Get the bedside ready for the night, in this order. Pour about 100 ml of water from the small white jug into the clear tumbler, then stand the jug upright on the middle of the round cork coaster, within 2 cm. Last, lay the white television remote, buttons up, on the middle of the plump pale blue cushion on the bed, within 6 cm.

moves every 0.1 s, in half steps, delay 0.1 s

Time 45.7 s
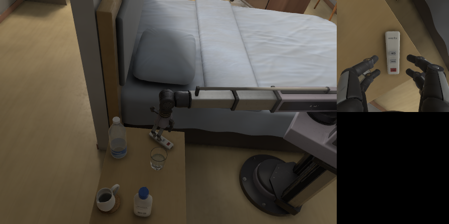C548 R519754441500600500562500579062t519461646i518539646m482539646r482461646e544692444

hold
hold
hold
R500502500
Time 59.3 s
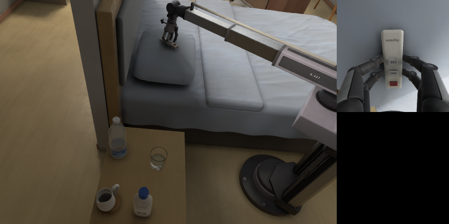C548 R525730622500600500562500579037t519474646i518527646m482527646r482474646e545668607

R500506500
R500506500
R500506500
R500506500
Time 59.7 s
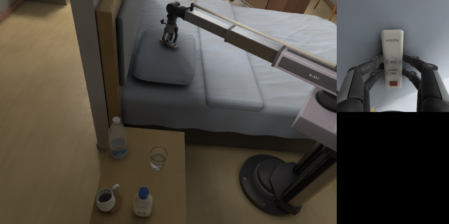C548 R525731622500600500562500579037t519474646i518527646m482527646r482474646e545669607

R500506500
R500508500
R500508500
R500510500
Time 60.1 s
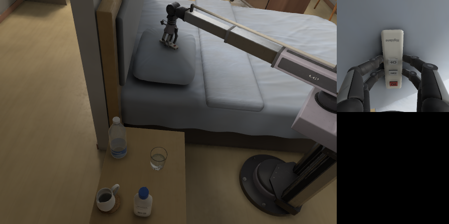C548 R525732622500600500562500579037t519474646i518527646m482527646r482474646e545670607

R500498500e500498500
hold
hold
hold
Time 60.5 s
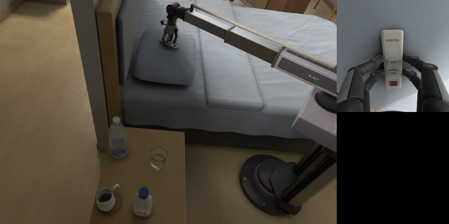C548 R525732622500600500562500579037t519474646i518527646m482527646r482474646e545671607

hold
Rt500514496i500479494m500479494r500520494
Rt500506499i500491498m500491498r500509498
Rt500499500i500501500m500501500r500499500
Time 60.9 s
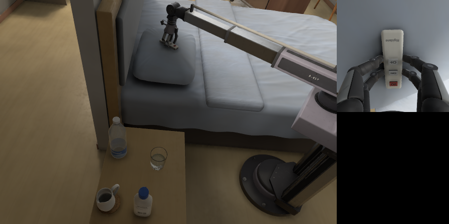C548 R525732622500600500562500579037t519474646i518527646m482527646r482474646e545671607

hold
Rt500498500i500501500m500501500r500499500
Rt500498500i500502500m500501500r500498500
Rt500496500i500504500m500504500r500495500
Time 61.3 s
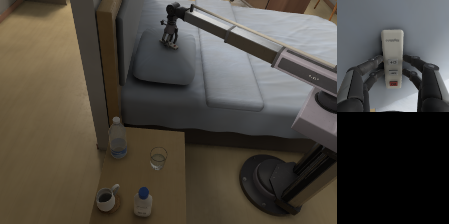C548 R525732622500600500562500579042t519472646i518529646m482529646r482472646e545671607

Rt500493500i500507500m500508500r500492500
Ri500505500m500506500
Rr500496500
hold
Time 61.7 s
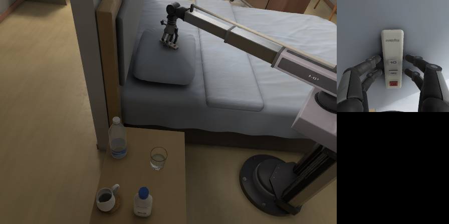C548 R525732622500600500562500579054t519465646i518535646m482535646r482465646e545671607

hold
hold
hold
hold
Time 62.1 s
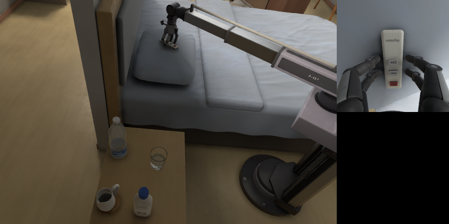C548 R525732622500600500562500579055t519465646i518535646m482536646r482464646e545671607

R499500502
hold
hold
hold
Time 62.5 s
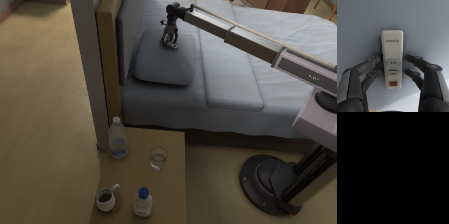C548 R525732623500600500562500579055t519465646i518535646m482536646r482464646e545671607

hold
R500492500e500492500
R500478500e500478500
R500460500e500464500
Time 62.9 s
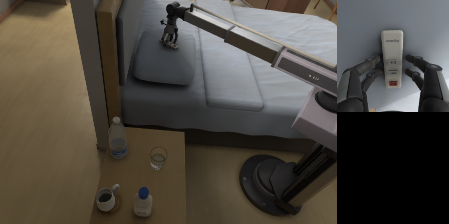C548 R525731623500600500562500579055t519465646i518535646m482536646r482464646e545670607

R500446500e500456500
R500438500e500452500
R500440500e500454500
R500442500e500454500
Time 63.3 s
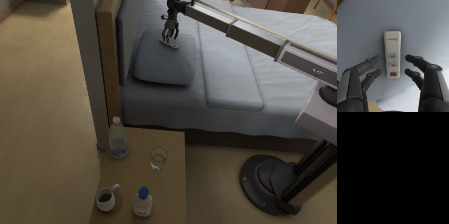C548 R525722623500600500562500579055t519465646i518535646m482536646r482464646e545661607

R500444500e500454500
R500454500e500456500
hold
hold
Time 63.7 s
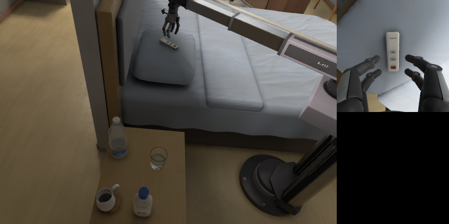C548 R525712623500600500562500579055t519465646i518535646m482536646r482464646e545651607

hold
hold
hold
hold
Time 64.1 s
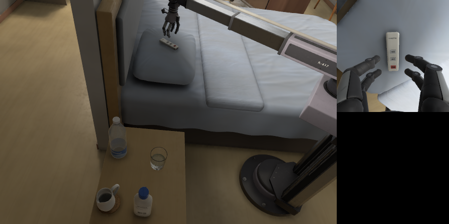C548 R525712623500600500562500579055t519465646i518535646m482536646r482464646e545651607

hold
hold
hold
hold
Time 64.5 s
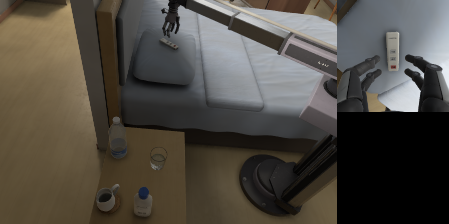C548 R525712623500600500562500579055t519465646i518535646m482536646r482464646e545651607

hold
hold
hold
hold
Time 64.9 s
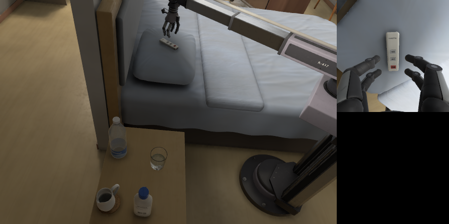C548 R525712623500600500562500579055t519465646i518535646m482536646r482464646e545651607

hold
hold
hold
hold
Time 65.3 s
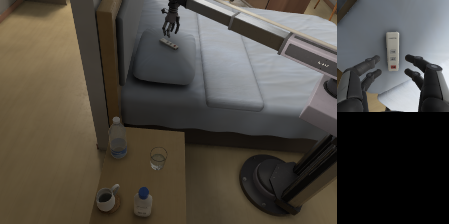C548 R525712623500600500562500579055t519465646i518535646m482536646r482464646e545651607

hold
hold
hold
hold
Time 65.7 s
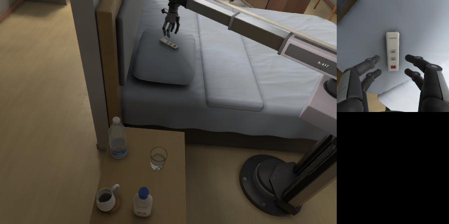C548 R525712623500600500562500579055t519465646i518535646m482536646r482464646e545651607

hold
hold
hold
hold
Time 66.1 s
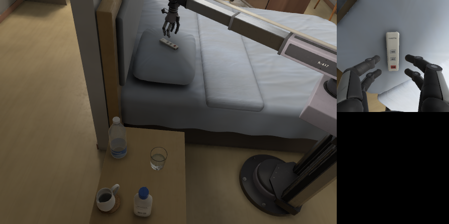C548 R525712623500600500562500579055t519465646i518535646m482536646r482464646e545651607

hold
hold
hold
hold
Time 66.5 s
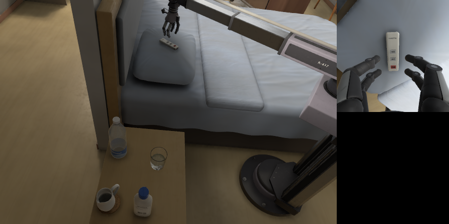C548 R525712623500600500562500579055t519465646i518535646m482536646r482464646e545651607

hold
hold
hold
hold
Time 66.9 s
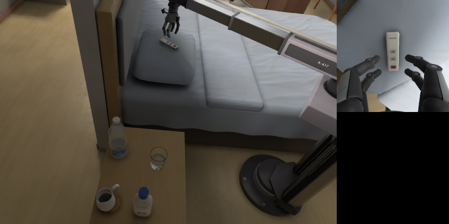C548 R525712623500600500562500579055t519465646i518535646m482536646r482464646e545651607

hold
hold
hold
hold
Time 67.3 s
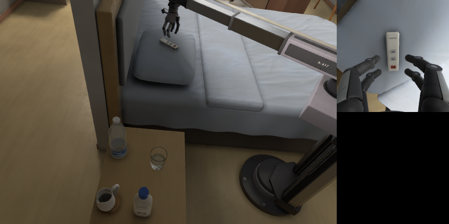C548 R525712623500600500562500579055t519465646i518535646m482536646r482464646e545651607

done
